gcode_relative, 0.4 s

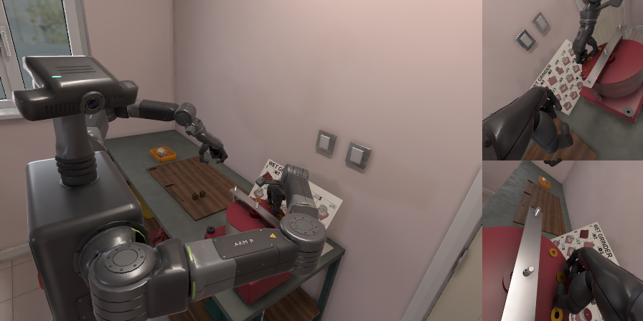R 579 22 230, 0 1 -100, 44 90 1, 15, tips 17 26 106, 17 68 107, 6 44 75, -10 40 66, -22 39 60. L 464 268 332, 0 0 -100, -89 46 0, 15, tips 17 -26 106, 17 -68 108, 6 -44 74, -10 -40 66, -21 -39 60. Base. Camera -46 -549 812, 56 71 -43, 80 -59 8

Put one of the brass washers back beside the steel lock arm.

T1 G91 G1 X0.0 Y0.0 Z0.0 A0.0 B0.0 C0.0 S8.1
T1 M100 (thumb) 0.8 5.2 -0.3
T1 M100 (index) 0.4 -4.1 0.6
T2 G91 G1 X-0.3 Y-0.1 Z0.1 A0.0 B0.0 C0.0 S15.5
